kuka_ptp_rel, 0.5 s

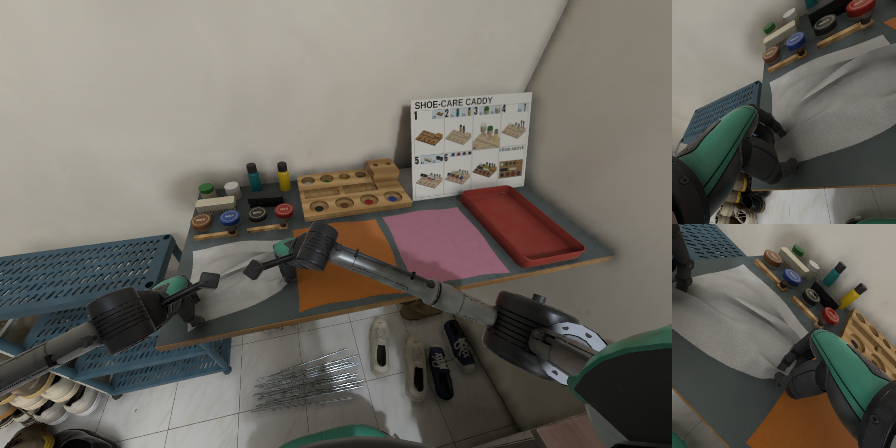R joints 36 25 -57 106 21 -71 46, 453 21 14, -3 11 -99, 95 31 0, 0, tips 16 40 123, 17 54 124, 6 45 63, -10 43 56, -22 41 51. L joints 33 66 -61 129 20 -71 87, 404 211 14, 3 -10 -99, -95 -31 0, 21, tips 16 -24 124, 15 -75 125, 7 -44 67, -9 -40 59, -21 -40 53. Torso joints 344. Base. Head -12 42. Camera 98 -18 515, 70 -16 -70, -21 -98 1

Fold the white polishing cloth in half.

L: GRIP(3.6)
L: SET_thumb({thumb_x 0.9, thumb_y -13.2, thumb_z -3.1})
L: SET_index({index_x 1.2, index_y 12.2, index_z -2.1})
L: SET_middle({middle_x 0.0, middle_y -0.2, middle_z -0.1})
L: SET_ring({ring_x -0.9, ring_y -1.1, ring_z 1.4})
L: SET_little({little_x -0.4, little_y -1.0, little_z 1.2})
